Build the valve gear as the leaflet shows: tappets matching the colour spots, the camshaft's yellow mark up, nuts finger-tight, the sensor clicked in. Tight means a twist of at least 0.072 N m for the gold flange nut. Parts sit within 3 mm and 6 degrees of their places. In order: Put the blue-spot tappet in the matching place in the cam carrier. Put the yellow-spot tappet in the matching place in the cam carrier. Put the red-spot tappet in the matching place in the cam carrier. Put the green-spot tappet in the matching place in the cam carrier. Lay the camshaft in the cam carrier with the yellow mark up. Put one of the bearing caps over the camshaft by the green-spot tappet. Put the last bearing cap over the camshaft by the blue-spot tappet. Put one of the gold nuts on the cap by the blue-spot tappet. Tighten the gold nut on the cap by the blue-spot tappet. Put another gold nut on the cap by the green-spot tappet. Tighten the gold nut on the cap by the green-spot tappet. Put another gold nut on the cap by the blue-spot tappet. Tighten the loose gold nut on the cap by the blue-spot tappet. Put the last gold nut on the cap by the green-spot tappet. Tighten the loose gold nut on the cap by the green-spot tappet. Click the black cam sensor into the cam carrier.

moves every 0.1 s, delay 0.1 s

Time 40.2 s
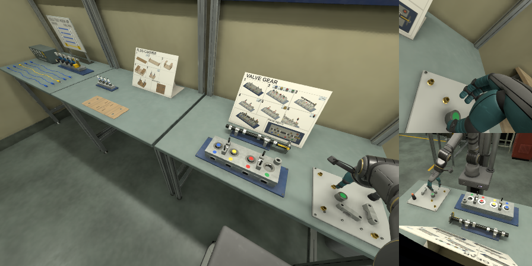C545 R631631306499600500591500542039t513513605i520565605m506565605e555553242

R521523490
hold
hold
R501501500
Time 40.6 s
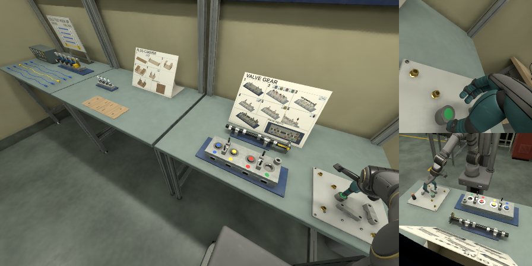C545 R638638303500600500594500534039t513513605i520565605m506565605e560555247

hold
hold
R500511501499500500500
R499521501t499504500i500498501m500497500
R499527501t499506500i500496501m500495500
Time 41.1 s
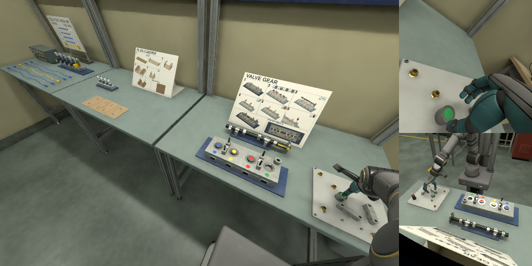C545 R638638303500600500594500534039t513513605i520565605m506565605e560555248

R500524501i500495500m500495500
R500515501t500506500i500493500m500494500
R500508500t500506500i500493500m500494500
Rt500506500i500494500m500494500
